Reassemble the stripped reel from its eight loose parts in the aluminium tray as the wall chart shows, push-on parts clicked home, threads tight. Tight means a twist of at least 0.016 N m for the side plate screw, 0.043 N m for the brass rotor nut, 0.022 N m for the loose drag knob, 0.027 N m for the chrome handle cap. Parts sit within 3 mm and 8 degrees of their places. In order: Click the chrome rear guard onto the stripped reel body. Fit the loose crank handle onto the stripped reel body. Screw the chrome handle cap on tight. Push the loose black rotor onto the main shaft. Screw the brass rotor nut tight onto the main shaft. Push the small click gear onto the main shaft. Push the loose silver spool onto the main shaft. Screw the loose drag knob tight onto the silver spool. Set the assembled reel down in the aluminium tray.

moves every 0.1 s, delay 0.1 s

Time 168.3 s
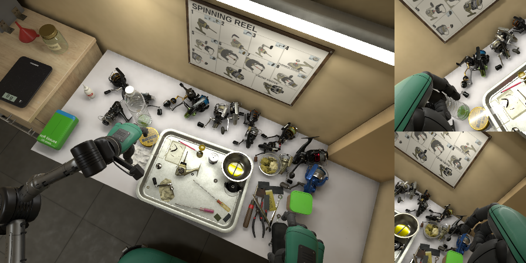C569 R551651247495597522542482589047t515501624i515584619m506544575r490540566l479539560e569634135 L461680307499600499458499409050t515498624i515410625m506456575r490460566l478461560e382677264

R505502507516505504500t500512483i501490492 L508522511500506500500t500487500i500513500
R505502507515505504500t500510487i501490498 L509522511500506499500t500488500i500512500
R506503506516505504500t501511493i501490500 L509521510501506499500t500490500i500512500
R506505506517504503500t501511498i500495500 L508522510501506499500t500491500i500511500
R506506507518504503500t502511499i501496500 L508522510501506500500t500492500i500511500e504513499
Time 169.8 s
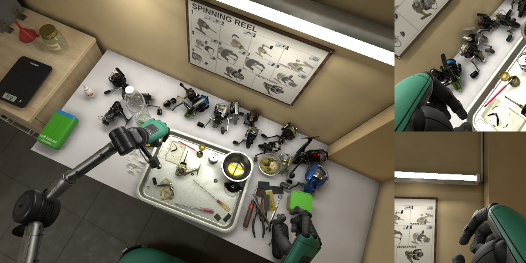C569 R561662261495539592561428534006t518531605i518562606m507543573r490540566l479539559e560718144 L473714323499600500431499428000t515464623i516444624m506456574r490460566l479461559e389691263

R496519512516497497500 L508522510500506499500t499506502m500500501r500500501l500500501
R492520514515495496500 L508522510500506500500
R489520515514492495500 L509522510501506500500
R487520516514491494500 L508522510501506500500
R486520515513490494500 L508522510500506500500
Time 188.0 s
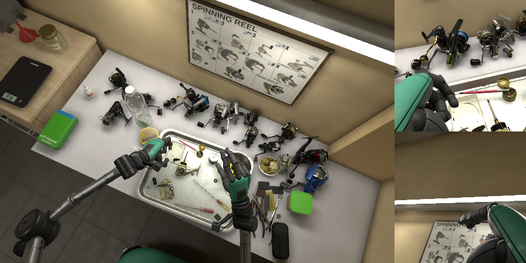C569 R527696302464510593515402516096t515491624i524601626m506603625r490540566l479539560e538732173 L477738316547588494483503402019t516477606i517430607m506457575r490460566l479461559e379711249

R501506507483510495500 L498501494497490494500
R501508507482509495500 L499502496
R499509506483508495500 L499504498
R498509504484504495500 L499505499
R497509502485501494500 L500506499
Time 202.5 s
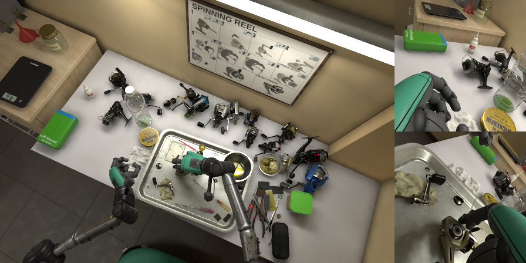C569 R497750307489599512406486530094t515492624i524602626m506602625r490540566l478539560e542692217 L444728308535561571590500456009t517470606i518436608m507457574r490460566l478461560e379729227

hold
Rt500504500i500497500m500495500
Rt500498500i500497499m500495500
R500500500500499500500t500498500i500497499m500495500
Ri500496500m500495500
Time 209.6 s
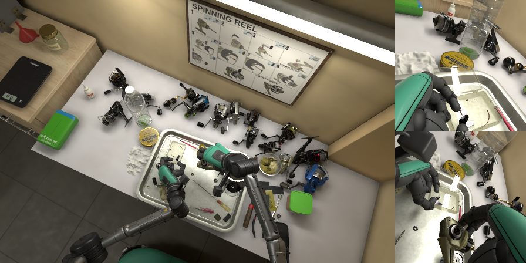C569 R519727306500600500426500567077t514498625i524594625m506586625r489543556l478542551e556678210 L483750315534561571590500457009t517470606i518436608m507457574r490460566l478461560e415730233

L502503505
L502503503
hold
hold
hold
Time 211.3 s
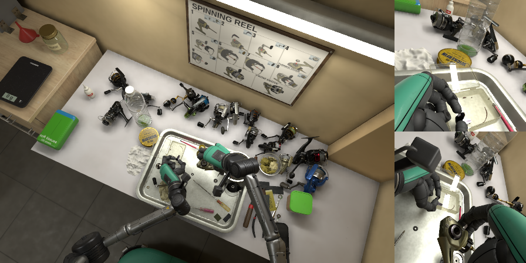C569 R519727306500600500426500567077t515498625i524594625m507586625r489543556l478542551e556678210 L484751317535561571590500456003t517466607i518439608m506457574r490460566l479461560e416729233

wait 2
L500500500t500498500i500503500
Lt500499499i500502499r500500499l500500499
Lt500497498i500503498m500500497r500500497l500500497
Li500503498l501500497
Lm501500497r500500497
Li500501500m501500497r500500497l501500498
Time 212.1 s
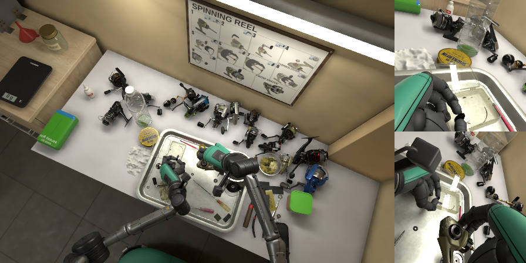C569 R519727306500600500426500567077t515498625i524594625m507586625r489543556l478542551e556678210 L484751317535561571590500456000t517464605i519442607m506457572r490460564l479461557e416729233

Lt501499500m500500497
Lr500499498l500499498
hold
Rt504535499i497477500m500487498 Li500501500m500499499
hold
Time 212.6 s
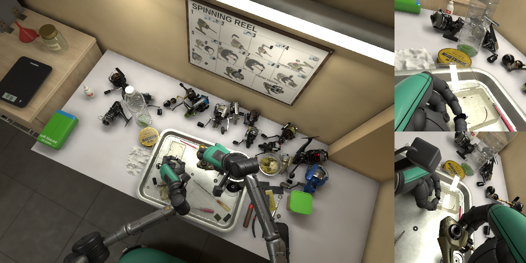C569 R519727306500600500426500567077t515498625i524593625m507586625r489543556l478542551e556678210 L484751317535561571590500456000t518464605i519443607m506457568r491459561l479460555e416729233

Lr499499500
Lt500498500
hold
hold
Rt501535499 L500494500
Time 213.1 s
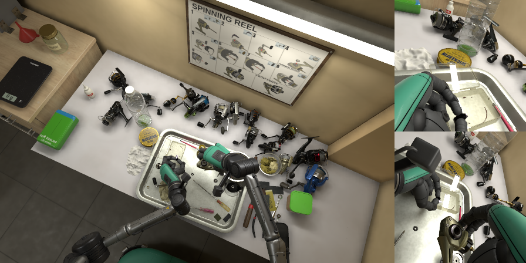C569 R519727306500600500426500567077t517497625i523593625m506585625r489543556l478542551e556678210 L484751317535561571590500456000t518463606i519443607m506456568r490459561l479460555e416729233

L499489500i500501500
L499484500
L500485500
Rt500535499 L500484500i500502500
L500486500
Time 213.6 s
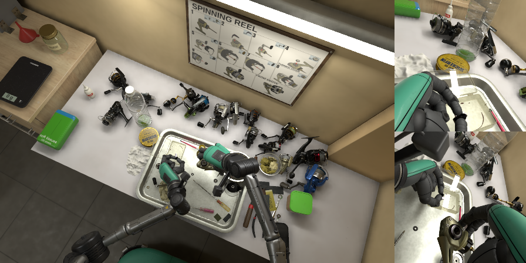C569 R519727306500600500426500567077t516497625i523593625m506585625r489543556l478542551e556678210 L484745317535561571590500456000t518463606i519443607m506456568r490459561l479460555e416729234

L500490500t499498499
Lt499500500i500499500m500501507r500501505l500501505
hold
Lt500501501
hold
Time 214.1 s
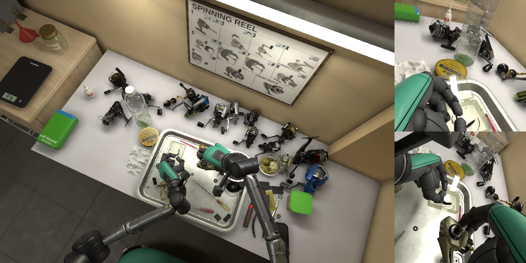C569 R519727306500600500426500567077t515497625i523593625m506585625r489543556l478542551e556678210 L484742317535561571590500456000t517462606i519443607m506457574r490460565l479461559e417728234

L499499500t500499500i500501500
L490491503t500495500i500504500
Rt500535499i499478500 L480480507499501501500e483498507
L475477509498505503500i500505500e474497509
L477482508497511506500t500500499i500502499
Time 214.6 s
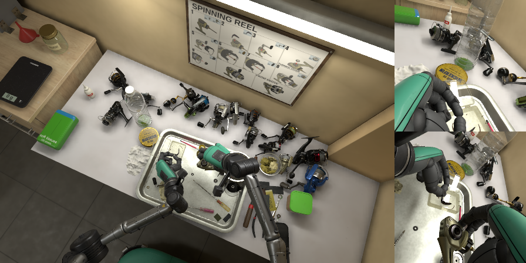C569 R519727306500600500426500567077t514497625i524593625m506586625r489543556l478542551e556678210 L479737319535562570590500455000t517459606i519446608m506457574r490460566l479461560e411728236

L482489506497515508500t501494496i501507496m500499498r500500499l500500498
L485492505497517508500t501495497i501505497m500500497r500500497l501500497
L486494504497517508500t501498499i501502499m500500497
L487495504497517508500i500501500m500500497r500500497l501499497
R494503499501496501500 L487494504497516508500m500500497r500500497
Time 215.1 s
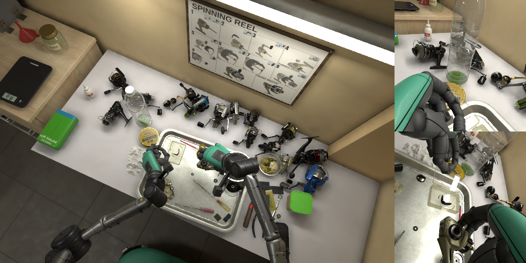C569 R519727306500600500426500567077t514498625i524593625m507586625r489543556l478542551e556678210 L471733321543571556574508433000t517459606i519448607m506457571r490460563l479461557e396726239

R487507499502492502500 L487494504496517508500m500500497r500499498l500499498e472489508
R482511499503489502500t503535499 L487495504496517508500e472487508
R481510500503489502500 L487495505497517508500
R481510500503489502500 L488494504497516508500t500499499
R481510499503489502500 L488494503497516509500
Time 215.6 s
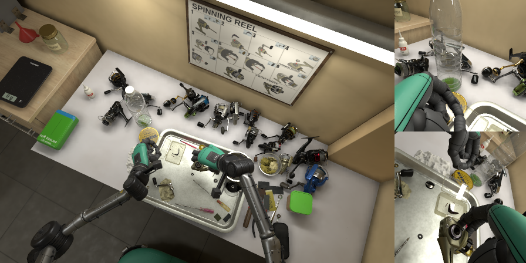C569 R512731306497600504417495556077t514497625i524593625m507586625r489543556l478542551e553682213 L465731322546580539550513414000t518459606i519447608m507457568r490459561l479460555e383720242

R482510500504489502500 L488494504496517508500
R481511499503489503500 L488495504496517508500
R482511500503489503500 L488495504496517508500
R481510499503488502500 L488495504497516508500
R482509500503488502500 L488495504497516508500
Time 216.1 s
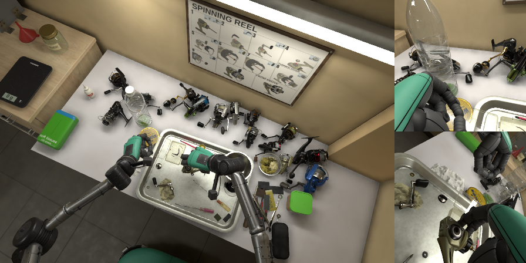C569 R502737306492599508408489538077t514497625i524593625m507586625r489543556l478542551e547687215 L459730324542589521522512403000t517459606i519447608m507457568r490459561l479460555e374713245

R482510499503489502500 L488494504497517508500t500498499
R487507499502493502500t504535500i497477500 L488495504496517509500e488481508
R494503500501497501500 L489494504497517508500
L489494503497516508500
L489494503497516508500
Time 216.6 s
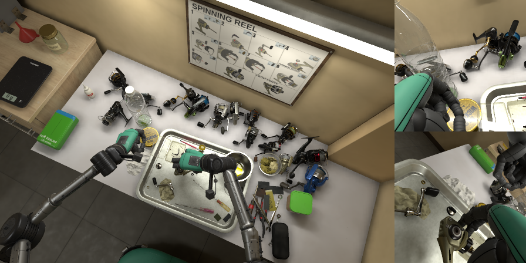C569 R496741306488599510404486526077t516497625i524593626m506585625r489543556l478542551e543689217 L453728325532595505491508401000t517459606i519447608m507457568r490459561l479460555e369704248

L489495503496517509500
L490496503496517508500
Rt501535499 L493497502498512505500
L497498501499505502500
L499499500
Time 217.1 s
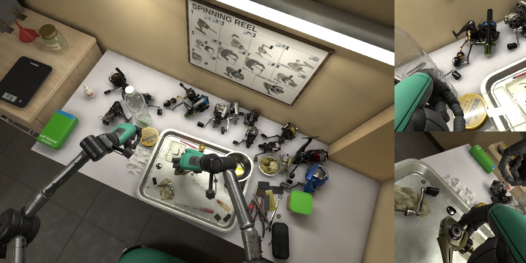C569 R496741306488599510404486526077t516497625i523593626m506585625r489543556l478542551e543689217 L448726326520598493467500406000t517459606i519447608m507457568r490459561l479460555e369700251

hold
hold
R501506499e501499500
R501513498501499499500
R502517498t500535499
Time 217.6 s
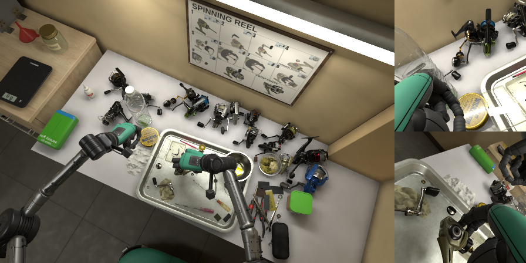C569 R496742306488599510404486526077t516497625i523593626m506585625r489543556l478542551e543689217 L448726326520598493467500406000t517459606i519447608m507457568r490459561l479460555e369700251

R501516498
R500513498
R499510499
hold
R500502500
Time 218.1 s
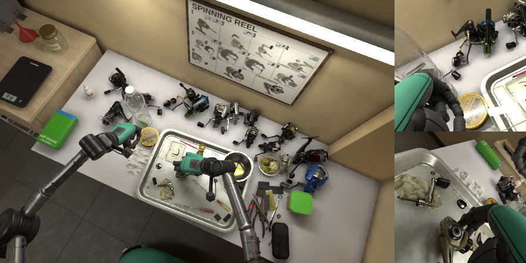C569 R497749305489599511404486525077t515497625i524593626m506585625r489543556l478542551e542692217 L448726326520598493467500406000t517459606i519447608m507457568r490459561l479460555e369700251

hold
hold
Rt500518501i499489500m500494499
Rt500501500i500500501m500499500
Rt500499500i500501500m500501500
Rt500499500i500501500m500502500
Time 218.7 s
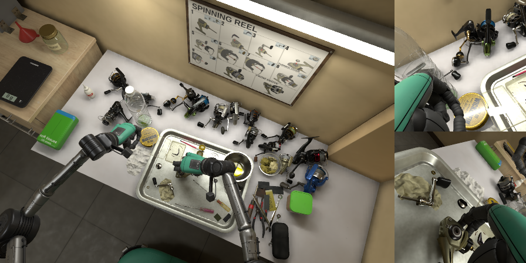C569 R497749305489599511404486525080t515495624i524595626m506586625r489543556l478542551e542692217 L448726326520598493467500406000t517459606i519447608m507457568r490459561l479460555e369700251

Rt500499500i500502499m500502500
Rt500498500i500503500m500503500
Rt501494499i499504501m500512500r500498503l501498502
Ri500504501m500518500r500499503l500499503
Rt500498500i500503500m500513500r501498506l501498506
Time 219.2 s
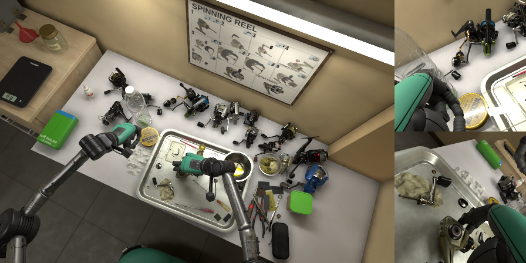C569 R497750305489599511404486525095t515489623i523600626m506599625r490542558l478541553e541692217 L448726326520598493467500406000t517459606i519447608m507457568r490459561l479460555e369700251

Rm500504500r500500504l500500504
Rt500503501r500499503
Rm500498500r500500502l500500502
Rr500500502
Rr500500502
R501496499r500500502l501500501
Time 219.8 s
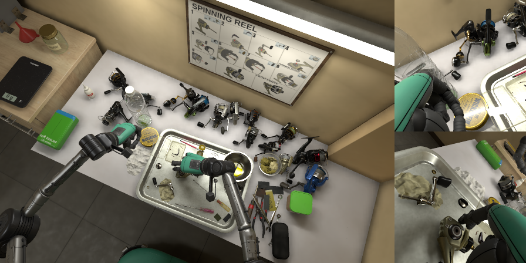C569 R497750305489599511404487525096t515491624i524602626m506603625r490541564l478540558e541692217 L448726326520598493467500406000t517459606i519447608m507457568r490459561l479460555e369700251

R501489498
R502482498r500499501
R502479498r500499501l500499501
R502478498
R501475498
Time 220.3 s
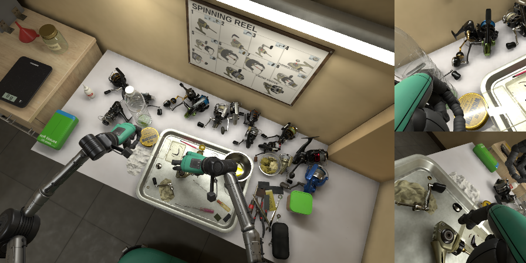C569 R497742304489599511404486525095t515492624i524602626m506603625r490540566l478539559e545690216 L448726326520598493467500406000t517459606i519447608m507457568r490459561l479460555e369700251

R501472498
R501470499e507485500
R501476499
R500487499
hold
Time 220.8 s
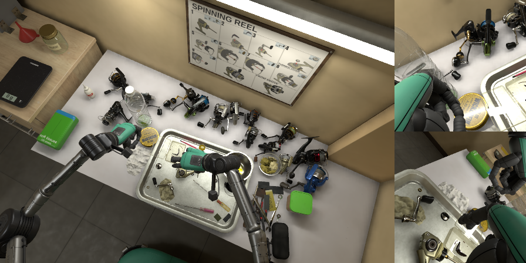C569 R498730304489599511404487525095t515492624i524602626m506603625r490540566l478539560e548684216 L448726326520598493467500406000t517459606i519447608m507457568r490459561l479460555e369700251

hold
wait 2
Rt500499500i499501500m500493500
Rt500498499i496502499m499475494
Rt500497499i493503498m499452475
Ri493504498m500451455
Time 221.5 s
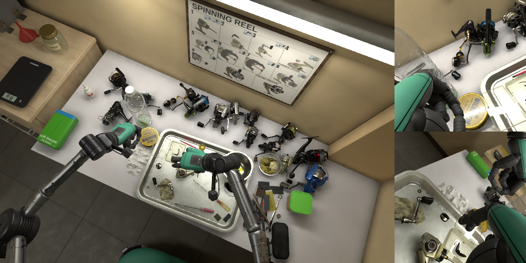C569 R498730304489599511404486525088t515490624i521601626m506585622r490540566l478539560e548684216 L448726326520598493467500406000t517459606i519447608m507457568r490459561l479460555e369700251

Rm500470461
Rm500489475
Rt500499500m501498491
Rm501499495
hold
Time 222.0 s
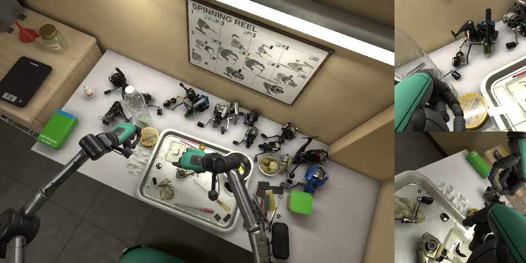C569 R498730304489599511404486525070t515488623i515603625m506544576r490540566l478539560e548684216 L448726326520598493467500406000t517459606i519447608m507457568r490459561l479460555e369700251

Rm500500499 Lt501498500i500501500
Lt501504506i498493509m500500501
Lt499520517i496473518m500500502r500500501l500500501
Lt498540518i495460516r500500502l500500502
Lt496544511i497458506m500500502r500502503l500501504
Lt500530502i500474498m500500505r500502503l501502503
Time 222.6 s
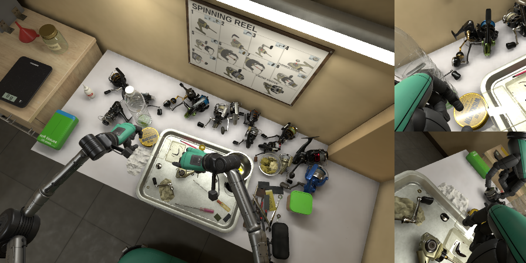C569 R498730304489599511404486525070t515488623i515603625m506544574r490540566l478539560e548684216 L448726326520598493467500406037t516487625i514414627m507457570r490459562l478460556e369700251

Lt500515498i502487498r500501503l501501503
Lt500507498
Lr500499501
Lr500499501
Rt500506501i500498500 Lt500495501i499502500
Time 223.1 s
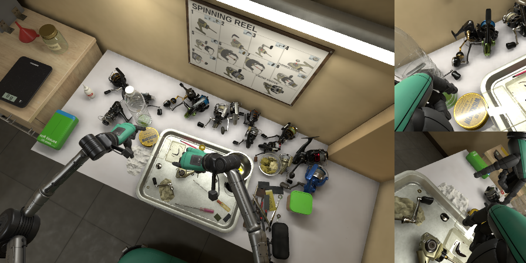C569 R498730304489599511404486525070t515488623i515603625m506544574r490540566l478539560e548684216 L448726326520598493467500406070t515511623i516396624m507457574r490460566l479461560e369700251

R504497496502501504500t500511501i500493501 Lt500489501i499507501
R508493491505502508500t500514501i500488501 Lt500485501i499511501
R511491487506503511500t500512496 Lt500488500i500508499
R511491486507503512500t500512490i500496498 Lt500488500i500505499
R511492487507503513500t501513483i500495490 Lt500488500i500507499
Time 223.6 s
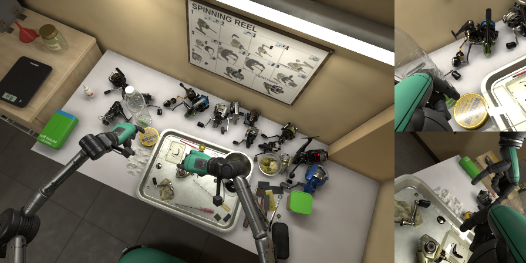C569 R500727301479596518407475527047t515505623i515590626m506544574r490540566l478539560e556689208 L448726326520598493467500406047t515496624i515409626m507457574r490460566l479461560e369700251

R510492487507503513500t501510486i500491485 Lt500487500i500511500
R510492488506503512500t501511491i501490483 Lt500489500i500511500
R510492487506503512500t500510497i501490490 Lt500491500i500512500
R511491487506502513500t501511499i501490496 Lt500492500i500512500
R511492487506502513500t501509500i501490500e510511477 Lt500492500i500513500
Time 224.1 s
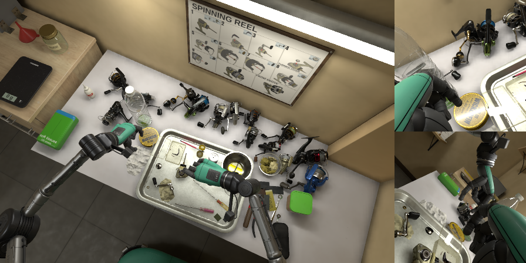C569 R505723295461587531416453527022t517523606i516575608m506544574r490540566l478539560e563696195 L448726326520598493467500406023t515479625i515424626m507457574r490460566l479461560e369700251

R510492488506502513500i501489500 Lt500490500i501513500
R510493488505503513500i500495500 L501500499t500498499i500504499
R510492488505502513500t500497500i501496500 L510503498500500501500t501487496i502513496m500500498r500500498l500500498
R510492488506502513500t499498500i500498500 L522508497t500498500i500502500m499500500r499500500l499500500
R511493488506502513500t500501500 L530510497r500500501l500500501
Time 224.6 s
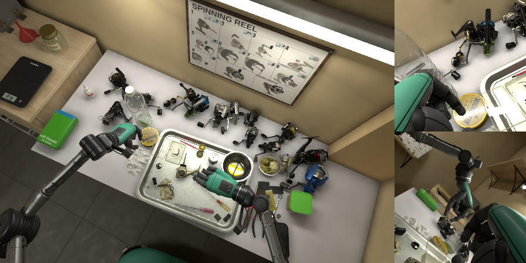C569 R510718289445573541430433524010t518528607i518564608m506544574r490540566l478539560e566702184 L450727326519598493467500406002t515466623i516441624m507457573r490460565l479461559e372701252

R511493487505502513500t500500499i500498499 L532511496t499502502m500500501r500500501l500500501
R510492488505501513500t500505497i501494497m500500498r500500498l501500499 L532510495t501490497i502510496m500500499r500500499l501500499
R509492488505501513500t500500499i500499500m500500499r500501500l501500500e493519484 L532511495t500499500i499500500m500499500r500500499l501500500
R509492488505502513500t501504499i501496499m500500499r500500499l500500499e488523485 L532510496i499498501r500500501
R510492488505502513500t500500501i499503501m500500501r500500501l500500501e486524485 L531511496i499494502m500500501r500500501
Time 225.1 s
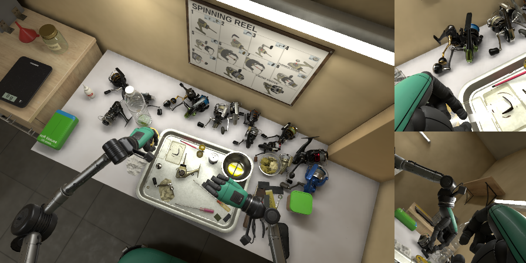C569 R515714283433555550447418519006t517531605i518561607m506543573r490540565l479539559e564711175 L466732324519598493467500406000t515463623i516443624m506456574r490460565l479461559e383705255

R510492489505501513500t500500501e484522488 L529511496
R510493488505500514500e482522490 L526513496
R509493489505501514500e481522491 L520513498
R509493489505501513500e479521491 L512515498
R509492489505501513500e478520494 L505517499
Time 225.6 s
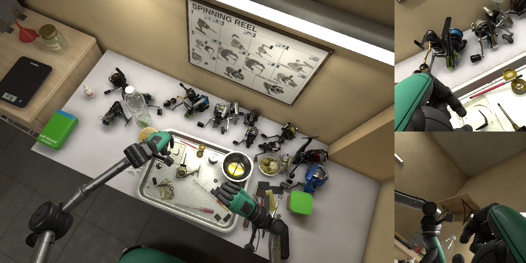C569 R520709277424534556468406512007t518531606i518563607m506543574r490540566l479539560e555722169 L479739322519598493467500406004t515467624i516439625m506456575r490460566l479461560e392708256

R509491488505500513500e477519496 L502517500
R509493488505500514500e476518497 L500513499
R509493489505500513500e475517499
R509492489505500513500e475515500
R509492489505500513500e475514501
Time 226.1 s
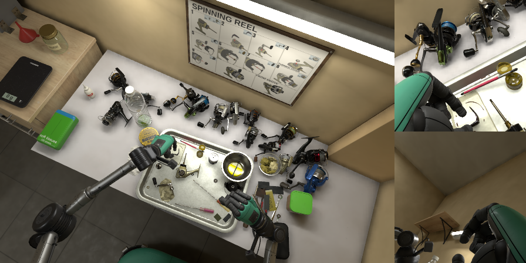C569 R524705272419511558489401504007t518531606i518563607m506543574r490540566l479539560e543731167 L480744322519598493467500406004t515467624i516439625m506456575r490460566l479461560e392709254

R506494492504500510500e482509502
Re491504502
hold
R500500500
L500500500
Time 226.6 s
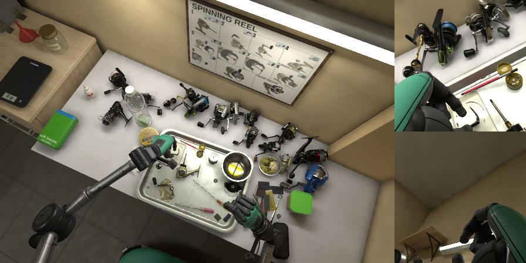C569 R526703269419500558500400500007t518531606i518563607m506543574r490540566l479539560e538733167 L479744322519598493467500406004t515467624i516439625m506456575r490460566l479461560e392709254

L500501500
L501505500
L502509499
L502511499500501500500
L502510499
L501509499
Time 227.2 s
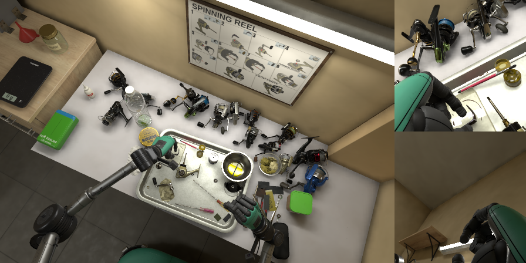C569 R526703269419500558500400500007t518531606i518563607m506543574r490540566l479539560e538733167 L480748322519598493466500406004t515467624i516439625m506456575r490460566l479461560e393710254

L500508499
L500507500
L500506500
hold
hold
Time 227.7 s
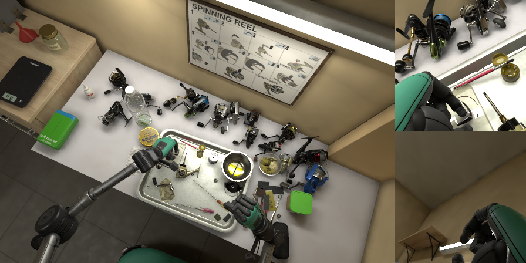C569 R526703269419500558500400500007t518531606i518563607m506543574r490540566l479539560e538733167 L480752322519598493466500406004t515467624i516439625m506456575r490460566l479461560e393711253

hold
Lt500499500i500501500
hold
L500501500t501495499i501505499m500500498r500500499l500500499
Lt501490497i501509497m500500497r500500497l500500497
Lt501490497m500500497
Lm500500497r500500497l501500497
Lt500497499i500502499m500500497r500500497l501499497
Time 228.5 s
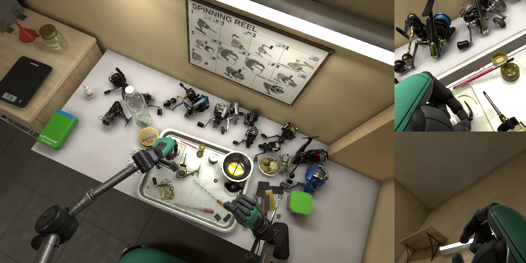C569 R526703269419500558500400500007t518531606i518563607m506543574r490540566l479539560e538733167 L480752322519598493466500406000t516460622i517446623m506456571r490460563l479461557e393711253

Lm500500497r500500497
Li500503499m500500497r500500497l500500498
L500500500m500500497r500500497l500500498
Lm500500497l500500498
Lt501496499m500500497r500499498l500499498
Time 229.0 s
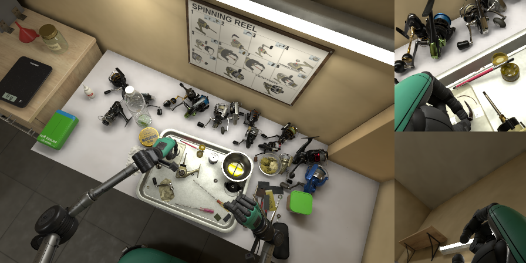C569 R526703269419500558500400500007t518531606i518563607m506543574r490540566l479539560e538733167 L480752322519598493466500406000t515460622i517446623m506456567r490460559l479460553e393711253

R500500500 Lm500500497r500499498
Li501504499l500499499
Lm500499498r499499499l500499499
hold
Lt500495499r500499499l500499499
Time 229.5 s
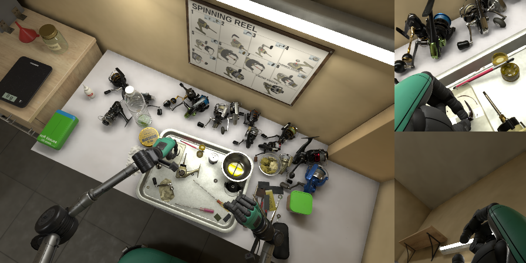C569 R526703269419500558500400500007t518531606i518563607m506543574r490540566l479539560e538733167 L480752322519598493466500406000t516460623i517446624m506455563r490459557l478459551e393711253

Lr500498499
Li500505499
Li500505498
Lt501495498i501506498
Lt501494498i501506498
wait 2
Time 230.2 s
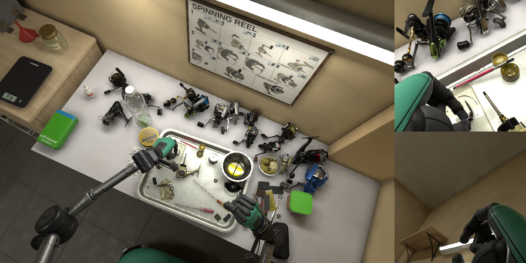C569 R526703269419500558500400500007t518531606i518563607m506543574r490540566l479539560e538733167 L480752322519598493466500406000t516459623i517447624m506455563r490457556l478458551e393711253

L500496500
L500491500
L500487500
L500486500
L500486500
L500488500
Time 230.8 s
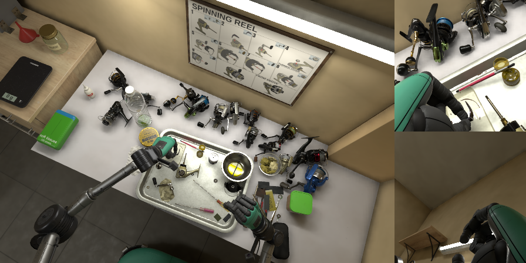C569 R526703269419500558500400500007t518531606i518563607m506543574r490540566l479539560e538733167 L480747322519598493466500406000t516459623i517447624m506455563r490457556l478458551e393710254

L500492500
hold
hold
hold
L500490499
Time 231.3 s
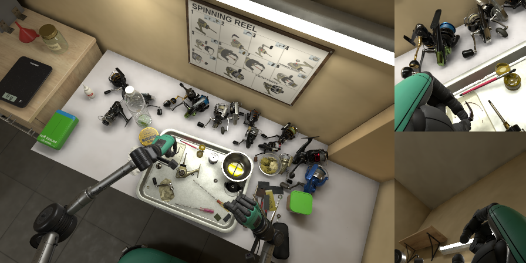C569 R526703269419500558500400500007t518531606i518563607m506543574r490540566l479539560e538733167 L480745322519598493466500406000t516459623i517447624m506455563r490457556l478458551e393710254

L500480499e498492505
L501473497e498490506
L501474493
L502473486501503501500
R498500501t500499500i500501500 L503471481503505502500
